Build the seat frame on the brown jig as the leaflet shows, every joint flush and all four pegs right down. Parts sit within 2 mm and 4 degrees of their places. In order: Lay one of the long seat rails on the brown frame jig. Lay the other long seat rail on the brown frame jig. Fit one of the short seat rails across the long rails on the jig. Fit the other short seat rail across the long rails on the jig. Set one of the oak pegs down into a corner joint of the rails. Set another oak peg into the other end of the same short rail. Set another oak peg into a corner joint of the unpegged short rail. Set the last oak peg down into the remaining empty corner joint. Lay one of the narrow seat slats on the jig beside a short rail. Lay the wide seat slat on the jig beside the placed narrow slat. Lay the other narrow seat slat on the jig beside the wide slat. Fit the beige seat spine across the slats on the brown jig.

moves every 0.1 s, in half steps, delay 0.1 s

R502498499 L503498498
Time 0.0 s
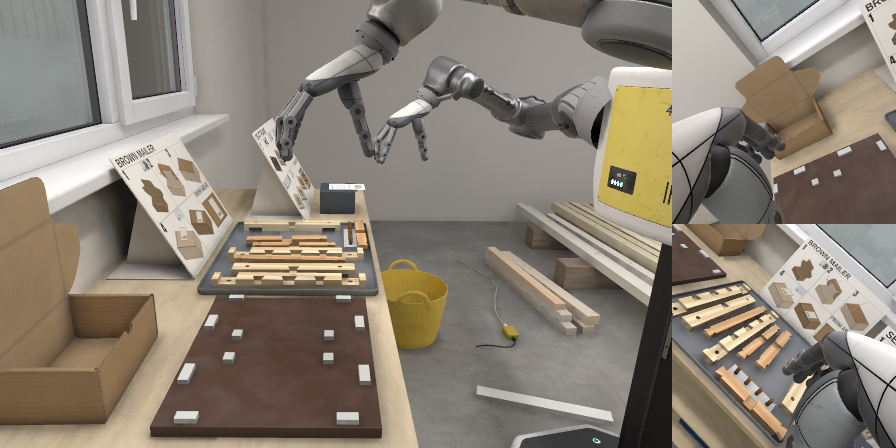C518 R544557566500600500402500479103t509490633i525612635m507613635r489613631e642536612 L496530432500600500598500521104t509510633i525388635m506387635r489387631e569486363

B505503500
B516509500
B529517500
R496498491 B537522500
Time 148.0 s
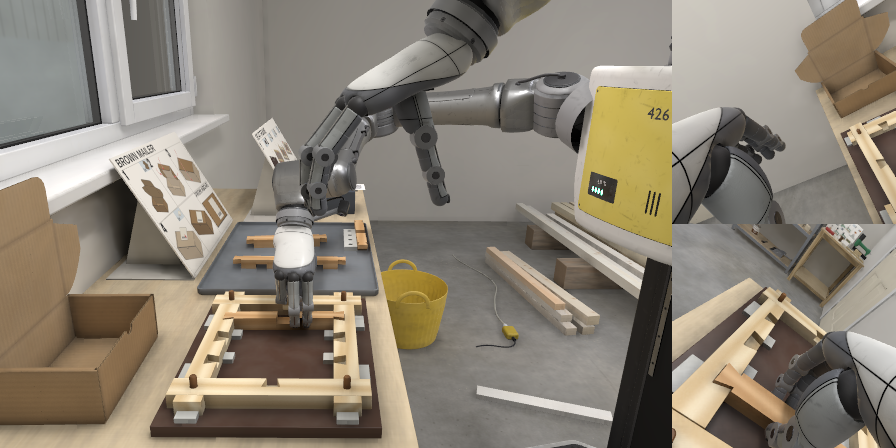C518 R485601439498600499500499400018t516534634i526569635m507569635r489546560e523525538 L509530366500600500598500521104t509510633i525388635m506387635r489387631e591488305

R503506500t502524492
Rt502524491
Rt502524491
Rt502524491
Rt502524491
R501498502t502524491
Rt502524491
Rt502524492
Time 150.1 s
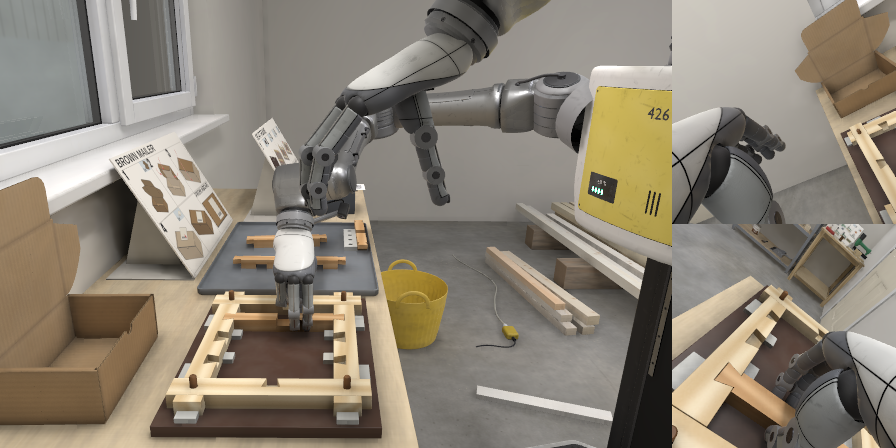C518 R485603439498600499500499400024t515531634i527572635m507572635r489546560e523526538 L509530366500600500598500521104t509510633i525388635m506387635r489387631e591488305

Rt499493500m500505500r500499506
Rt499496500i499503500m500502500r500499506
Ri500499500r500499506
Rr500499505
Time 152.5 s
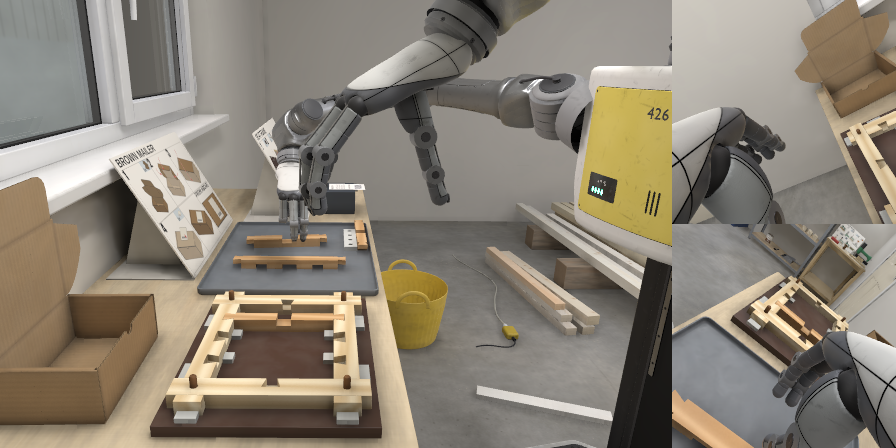C518 R479587514499600499506499400036t514525634i526577635m507577635r489544571e551513574 L509530366500600500598500521104t509510633i525388635m506387635r489387631e591488305

R493498608502496499500e512498509
R492500606e505498504
R491504604502498499500
R494514595502498499500
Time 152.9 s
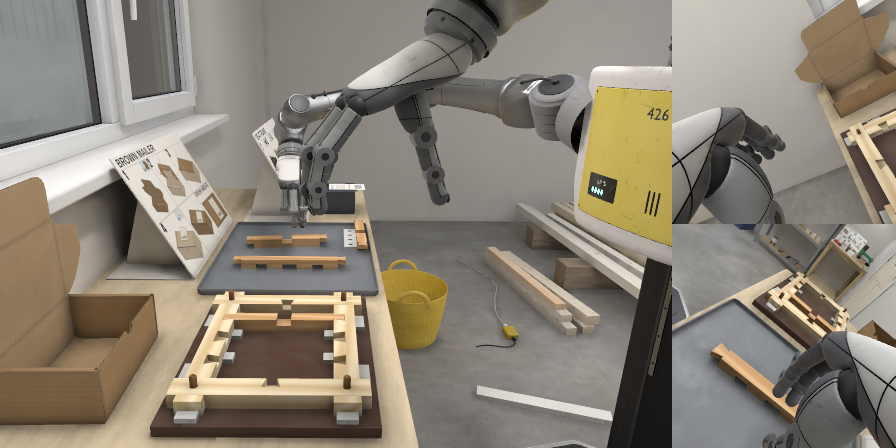C518 R477588537500600499508499400036t514525634i526577635m507577635r489544571e554513577 L509530366500600500598500521104t509510633i525388635m506387635r489387631e591488305

R496526581
R497536555503498500500
R500542530
R501536512
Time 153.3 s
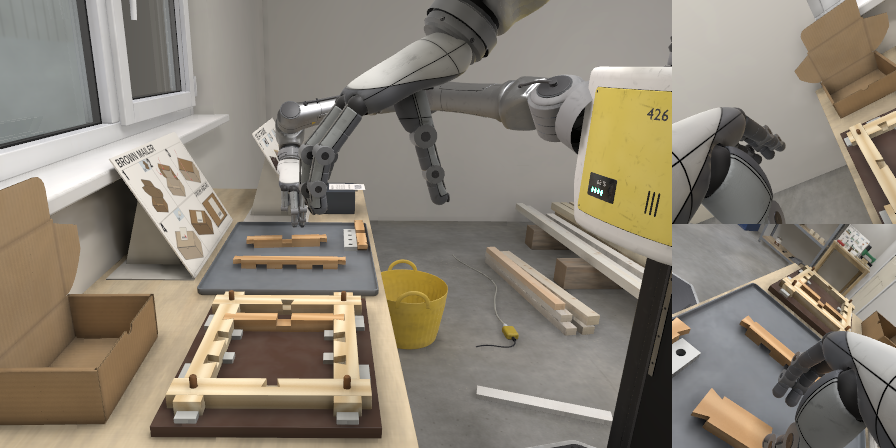C518 R476595550500600499509499400036t514525634i526577635m507577635r489544571e553518576 L509529366500600500598500521104t509510633i525388635m506387635r489387631e591488305

R502526503
hold
hold
hold
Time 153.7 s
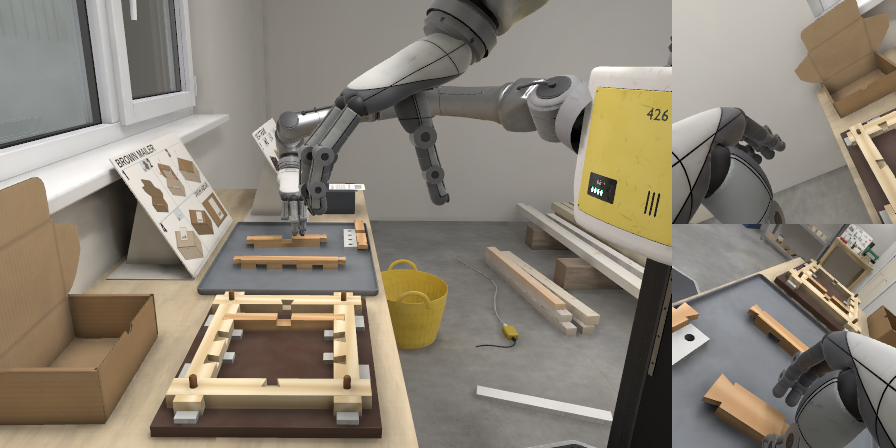C518 R476599551500600500509500400036t514525634i526577635m507577635r489544571e552520576 L509530366500600500598500521104t509510633i525388635m506387635r489387631e591488305

R502498499
R502502499
R502514496
R503526498
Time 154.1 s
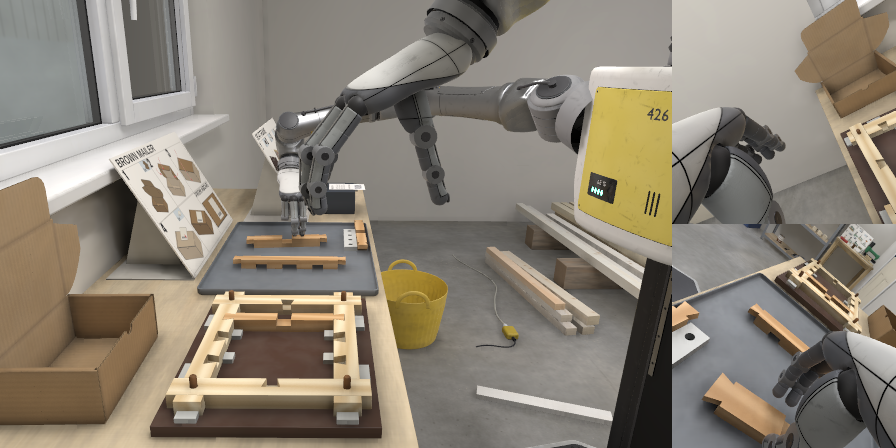C518 R476600551500600500509500400036t514525634i526577635m507577635r489544571e552521575 L509530366500600500598500521104t509510633i525388635m506387635r489387631e591488305

R502528499
R502520499e487510490
R503508498
hold
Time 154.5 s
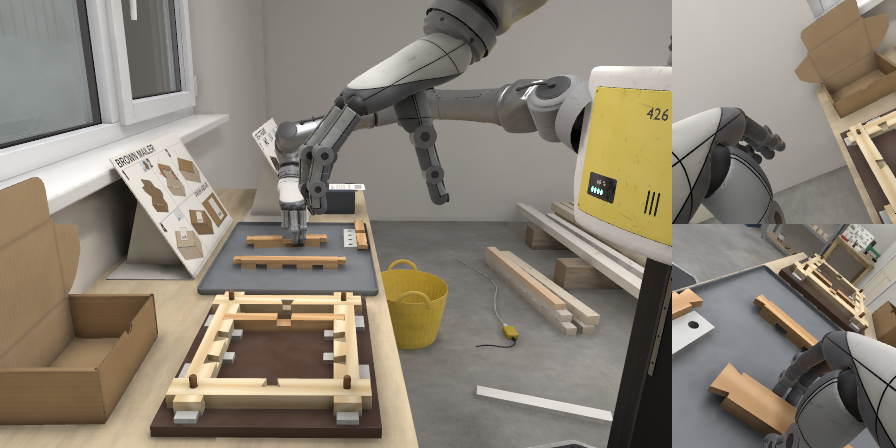C518 R476606551500600500509500400036t514525634i526577635m507577635r489544571e551523574 L509529366500600500598500521104t509510633i525388635m506387635r489387631e591488305

hold
Rt500502500i500498500m500498500
Rt501505500i500495500m500495500
hold
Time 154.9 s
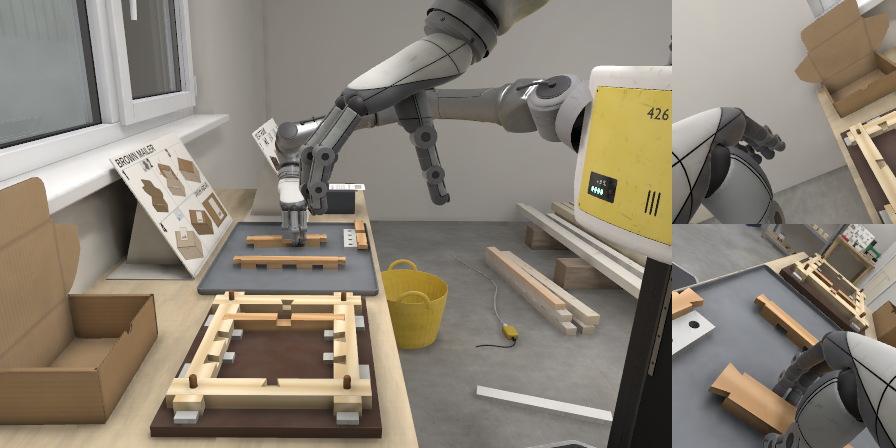C518 R476605551500600500509500400032t515527634i526575635m507575635r489544571e551523574 L509530366500600500598500521104t509510633i525388635m506387635r489387631e591488305

Rt501504500i500495500m500495500
R502498499t500505499i499498499m500498499
Rt501516496i499493498m499493497r500500497
Rt502525492i498489497m499489496
Rt502526491i499488496m499488495r500500497
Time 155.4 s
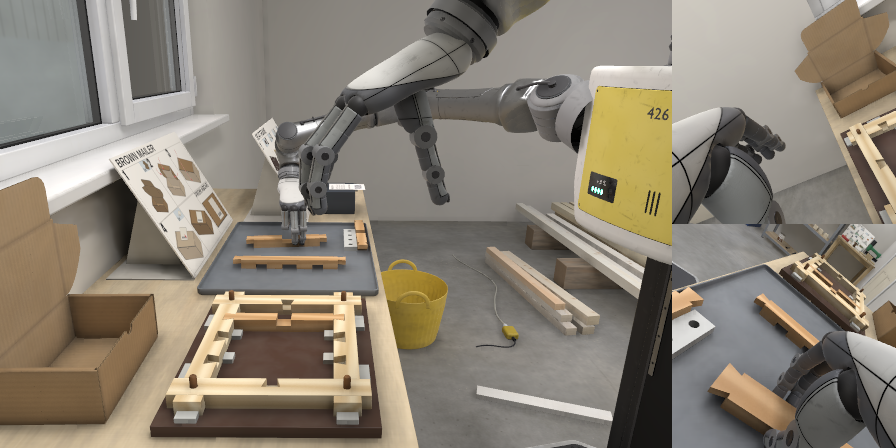C518 R476606551500600500509500400027t515529634i525572635m507573635r489544569e551523574 L509530366500600500598500521104t509510633i525388635m506387635r489387631e591488305

Rt502526491i498487496m500487495r500500497
Rt502525491r500500497
Rt502525492r500500497
Rt502525492r500501497
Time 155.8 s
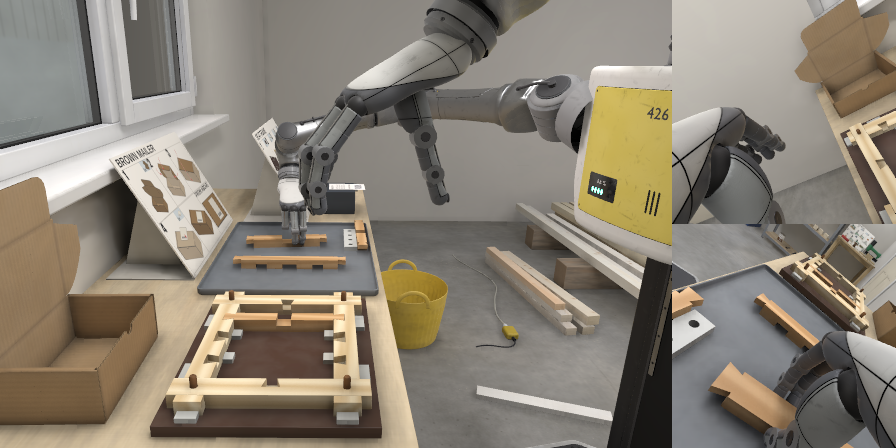C518 R476606551500600500509500400026t515530634i525572635m507572635r489544565e551523574 L509530366500600500598500521104t509510633i525388635m506387635r489387631e591488305

Rt502525492r500501497
Rt502525492r500501497
Rt502525492r500501497
R502496496t502525492i499487497
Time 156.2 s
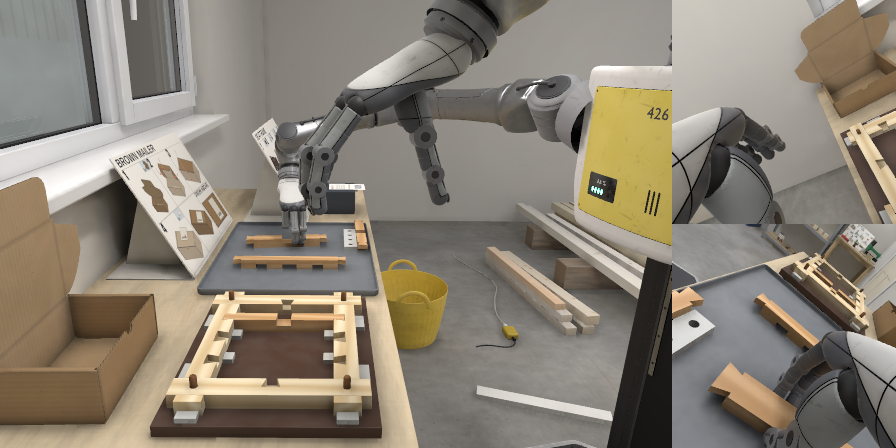C518 R476606551500600500509500400026t515530634i525572635m507572635r489545561e551523574 L509530366500600500598500521104t509510633i525388635m506387635r489387631e591488305

Rt502525492r500501499
R503496498t501525492
Rt501525491
Rt501526491
Rt501526491
R502484499t501525491
